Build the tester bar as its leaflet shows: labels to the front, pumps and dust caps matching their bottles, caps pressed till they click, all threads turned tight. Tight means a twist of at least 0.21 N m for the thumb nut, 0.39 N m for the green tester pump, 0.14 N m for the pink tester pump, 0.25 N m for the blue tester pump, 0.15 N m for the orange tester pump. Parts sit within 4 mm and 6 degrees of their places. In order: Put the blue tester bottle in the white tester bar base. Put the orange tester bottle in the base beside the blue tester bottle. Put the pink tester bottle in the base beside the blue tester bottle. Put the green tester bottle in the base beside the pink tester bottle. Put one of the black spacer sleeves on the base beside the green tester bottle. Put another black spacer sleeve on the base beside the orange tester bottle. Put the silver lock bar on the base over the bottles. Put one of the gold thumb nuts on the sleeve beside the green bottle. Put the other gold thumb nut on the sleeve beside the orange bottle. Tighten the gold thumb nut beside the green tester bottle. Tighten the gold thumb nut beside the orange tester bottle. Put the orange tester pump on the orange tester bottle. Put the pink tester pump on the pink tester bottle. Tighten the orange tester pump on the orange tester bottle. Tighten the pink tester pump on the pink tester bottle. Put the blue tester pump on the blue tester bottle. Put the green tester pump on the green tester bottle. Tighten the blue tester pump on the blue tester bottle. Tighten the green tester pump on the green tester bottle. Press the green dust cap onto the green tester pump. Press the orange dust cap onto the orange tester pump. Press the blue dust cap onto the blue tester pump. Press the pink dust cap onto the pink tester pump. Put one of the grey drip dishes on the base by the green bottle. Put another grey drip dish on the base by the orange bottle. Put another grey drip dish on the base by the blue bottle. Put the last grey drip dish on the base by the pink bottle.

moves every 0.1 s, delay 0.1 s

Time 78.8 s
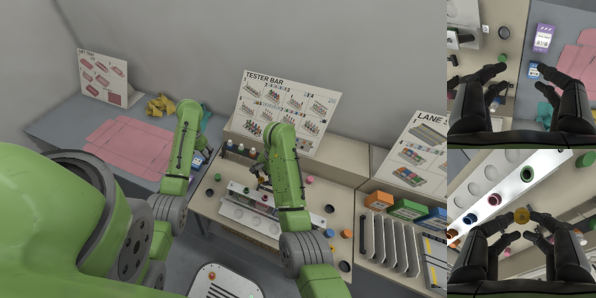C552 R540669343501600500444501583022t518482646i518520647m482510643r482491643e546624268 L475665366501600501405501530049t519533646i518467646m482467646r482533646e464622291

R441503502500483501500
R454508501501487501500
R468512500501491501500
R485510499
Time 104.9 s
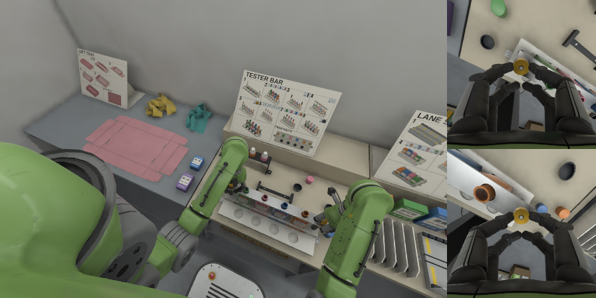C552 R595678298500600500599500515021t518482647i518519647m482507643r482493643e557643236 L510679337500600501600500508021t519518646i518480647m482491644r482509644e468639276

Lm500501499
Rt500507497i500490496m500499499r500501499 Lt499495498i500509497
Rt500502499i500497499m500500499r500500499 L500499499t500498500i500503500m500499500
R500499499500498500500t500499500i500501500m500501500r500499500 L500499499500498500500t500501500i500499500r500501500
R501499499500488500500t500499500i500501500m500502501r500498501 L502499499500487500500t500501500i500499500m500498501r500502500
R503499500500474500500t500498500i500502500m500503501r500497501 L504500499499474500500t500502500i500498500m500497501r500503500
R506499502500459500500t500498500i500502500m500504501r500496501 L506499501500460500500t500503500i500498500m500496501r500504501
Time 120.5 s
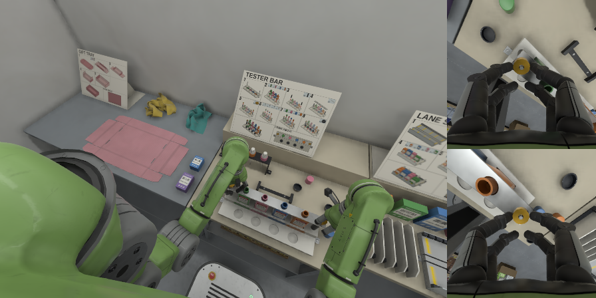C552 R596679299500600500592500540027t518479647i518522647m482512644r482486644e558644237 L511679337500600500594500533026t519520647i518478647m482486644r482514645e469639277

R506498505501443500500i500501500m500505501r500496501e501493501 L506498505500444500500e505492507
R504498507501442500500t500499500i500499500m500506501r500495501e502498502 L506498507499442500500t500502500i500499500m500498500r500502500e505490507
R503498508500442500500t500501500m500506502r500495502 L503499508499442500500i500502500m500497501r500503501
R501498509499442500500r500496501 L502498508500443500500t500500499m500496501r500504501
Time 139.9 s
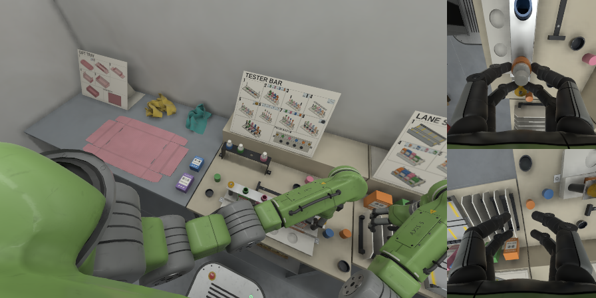C552 R634666292500600501416500554034t518475647i518525647m482524647r482476647e575624244 L582677308500600500542500591028t519522647i518477647m482486644r482512644e509617282

R494499505500490500500t500498500i500502500m500502500r500498500 Lt500497499i500505499
R490499511500480500500 L499498499t500499500i500501500
R486499517500471499500m500502500r500498500 Lt500501500i500499500m500499500r500501500
R483498521500465499500 L498496500t500501500i500498500m500498500r500502500
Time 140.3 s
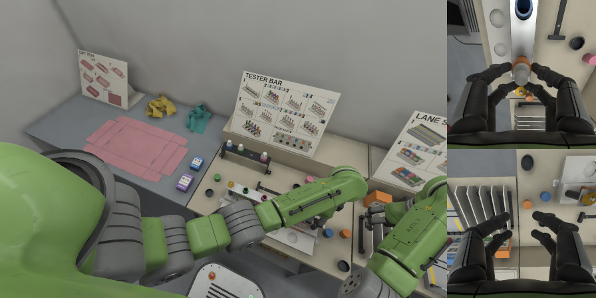C552 R631666295500600501407500537037t518474647i518526647m482526647r482474647e575623246 L582677308500600500542500591030t519522647i518477647m482486644r482512644e509617282

R482499522500461500500 L497487500500499500500t500502500i500498500m500497500r500503500
R482498523501460500500 L494475502500496500500t500503500i500498500m500497500r500504500
R482499522501461500500 L484466509500487500500t500504500i500496500m500492501r500510501
R481498522501461499500 L473464517500476500500t500502500i500498500m500492502r500510502
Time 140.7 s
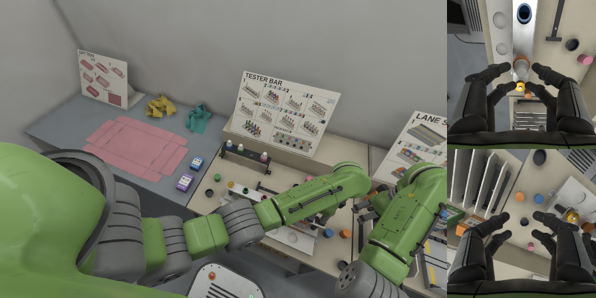C552 R624666304500600500402500482038t518473647i518527647m482526647r482474647e573621249 L581670309500600500538500593035t519525647i518474647m482483644r482515644e509615282

R481498522500461499500 L463473523499467500500i500500499m500492502r500509502
R482498523500461499500 L458485525499463501500
R482499523501461500500 L456494527499462501500i500501500m500497501r500503501
R482499521501461500500 L457498528500461501500
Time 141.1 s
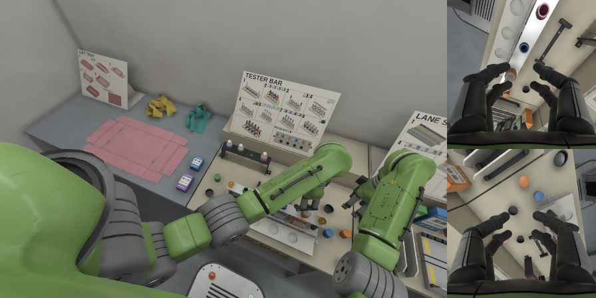C552 R618666314500600500427500432038t518473647i518527647m482526647r482474647e572619253 L567660318501600500492500600037t519527647i518474646m482475646r482525646e500612284

R481498516501461500500 L460501528500460501500
R479497510500461500500 L463501529500460501500t500500499
R477496501500461500500 L468501532499461501500
R476494494501461500500 L474502535499461501500
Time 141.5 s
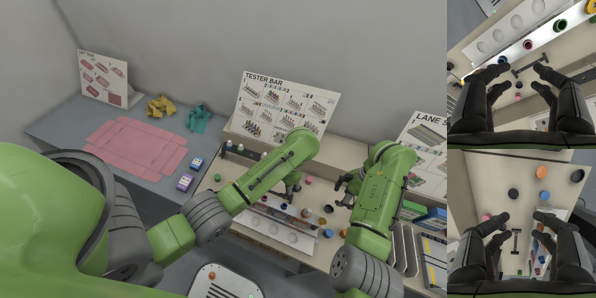C552 R610665320500600500475500403038t518473647i518527647m482526647r482474647e570616256 L551661331501600500440500580037t519526647i518473647m482474647r482526647e490611285

R475494489501461500500 L481503538500461501500
R475493486500461500500 L486504540501462501500
R474494486500461500500 L493504543501462500500
R474494485500461500500 L498504546501461500500
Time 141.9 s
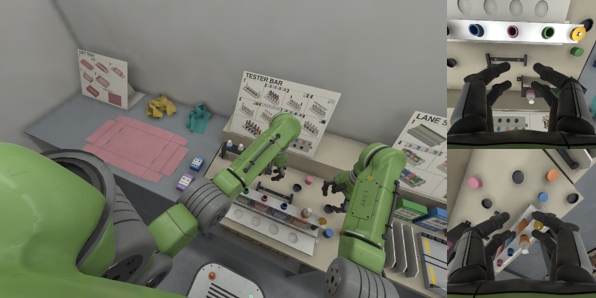C552 R600662316500600501531501405038t518473647i518527647m482526647r482474647e564614250 L545662347500600499406500535037t519527646i518474647m482474647r482526647e490608293

R474494485499461500500 L502505548501461500500e516490535
R475493486499461500500 L504505549501462500500
R474494486499461500500 L504507549501462500500
R474495485500461500500 L504509547502463499500e515488537
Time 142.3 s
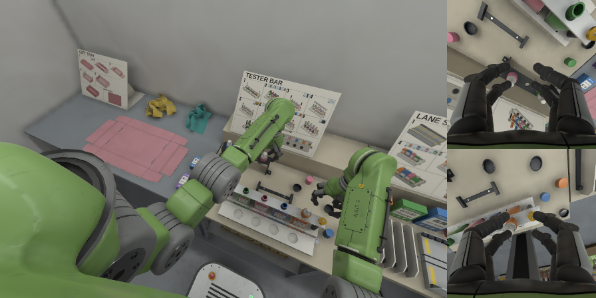C552 R589660311501600501578500437038t518473647i518527647m482526647r482474647e558612242 L546665368499600498402499480037t519527646i518474647m482474647r482526647e496603307

R474500485500461500500 L503513538502469499500e512493531
R476508486499464500500e495503492 L502514527502478499500e509498523
R483527490499475500500e497502495 L501510514502489499500e505502512
R492543495500488501500e499502496 L501506504e502506503
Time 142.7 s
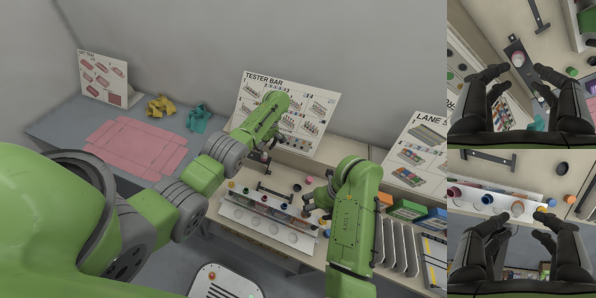C552 R579662305501600501599499485038t518473647i518527647m482526647r482474647e553612234 L547670382499600498418499443037t519527646i518474647m482474647r482526647e501598320

R497542497 Le501506500
R499530498 L501500499501500500500
R500515499
hold
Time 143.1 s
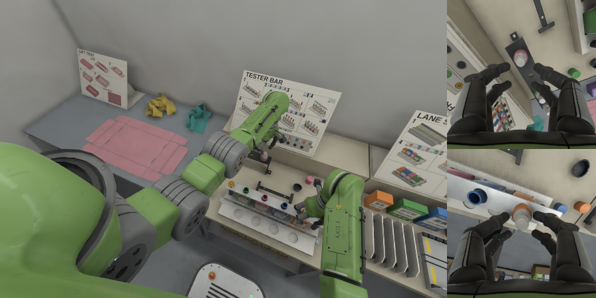C552 R578676305500600500600500491038t518473647i518527647m482526647r482474647e552614231 L547671383500600499419499442037t519527646i518474647m482474647r482526647e502599321

hold
hold
hold
L499506498i500501500
L500513498
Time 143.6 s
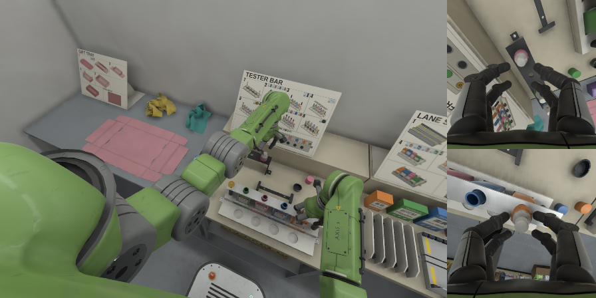C552 R578677305500600501600500491038t518473647i518527647m482526647r482474647e552615231 L548671383500600500418500442037t519527646i518474647m482474647r482526647e502599321

L500521498
L500525499
L499525499
L499518499
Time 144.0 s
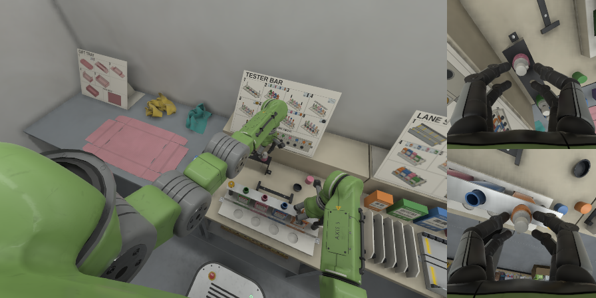C552 R578677305500600501600500491038t518473647i518527647m482526647r482474647e552615231 L548680383499600499418499442036t519527646i518474647m482474647r482526647e503600322

L499510499
L499505499
hold
hold
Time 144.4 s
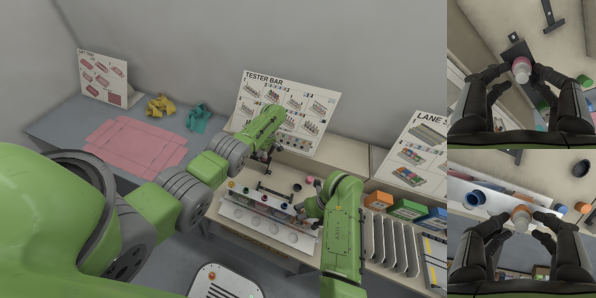C552 R578677305500600501600500491038t518473647i518527647m482526647r482474647e552615231 L548685383500600500418499442036t519527646i518474647m482474647r482526647e503601323

hold
Lt500495500i500506500m500505500r500495500
Lt500490500
Lm500505500r500494500
Lt500502500i500501500m500505500r500494500
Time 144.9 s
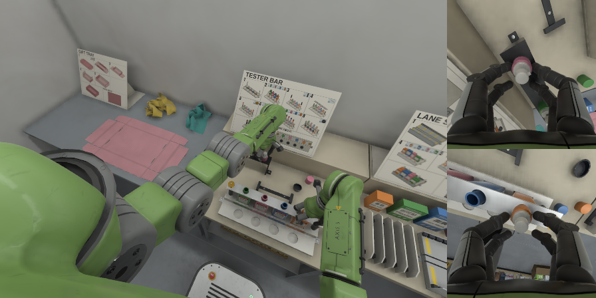C552 R578677305500600501600500491038t518473647i518527647m482526647r482474647e552615231 L548685383500600500418500442029t519522647i518477647m482478647r482522647e503601323

Lm500505500r500495500
Lt500495499i500507498m500503499r500497499
Lt500490498i500511496m500507497r500493497
Lt500488498i500513496m500507497r500492497
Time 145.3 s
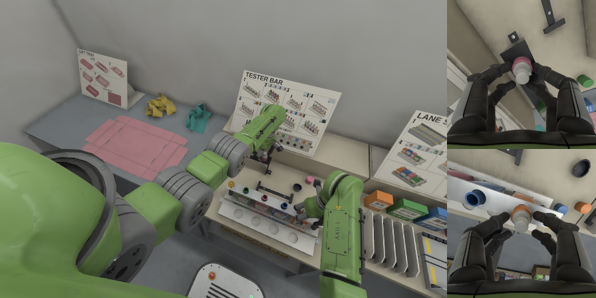C552 R578677305500600501600500491038t518473647i518527647m482526647r482474647e552615231 L548685383500600500418500442029t519523647i518477647m482483646r482517646e503601323

L499492498
L499479498t500491497r500497499
L499461499i500512496
L499445498
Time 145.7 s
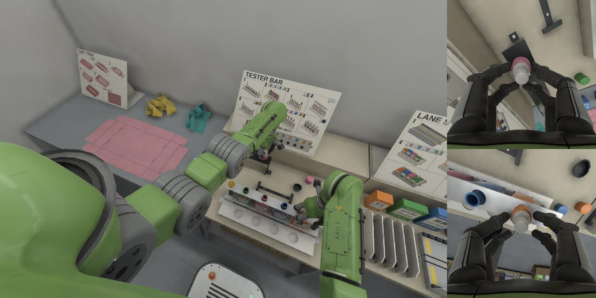C552 R578677305500600501600500491038t518473647i518527647m482526647r482474647e552615231 L548679383500600500418500442027t519521647i518477647m482489644r482510644e503601322

L496437493500496500500
Re501501502 L490437484500487500500e491485487
L483448473499477500500
L478464463499467500500
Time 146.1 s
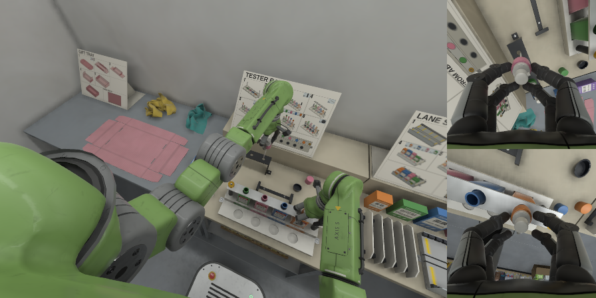C552 R578677305500600501600500491038t518473647i518527647m482526647r482474647e552616231 L545655379501600501426501433027t519521647i518477647m482489644r482510644e499597317

Re500502501 L476480456498460500500e478504466
L477488453498458501500
L481493452498458501500e480508466
L488496452498458500500e483511468
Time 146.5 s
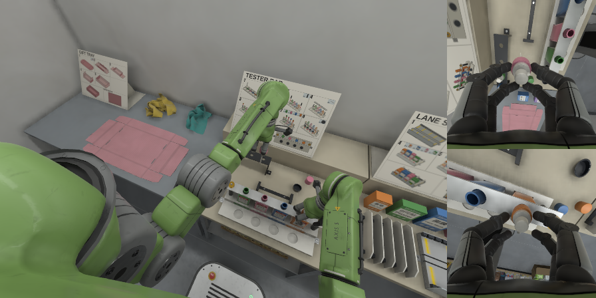C552 R578677305500600501600500490038t518473647i518527647m482526647r482474647e553616232 L536647362501600502472502404027t519521647i518477647m482489644r482510644e490598303

Re500497501 L495498451498457500500e487514470
L501498451498457501500e490510473
L506500449498457501500e492511475
L510502449498458500500
